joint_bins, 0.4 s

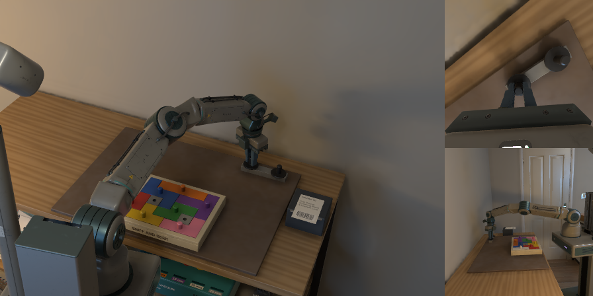R joints 5 75 -53 47 53 71 -4, 721 -285 58, 7 -5 -100, -62 -78 -1, 16. Torso joints 539. Base. Camera -980 -472 1363, 79 14 -59, 21 -98 6

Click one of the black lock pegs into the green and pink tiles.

106 94 125 185 120 119 108 20 128 128 128 128
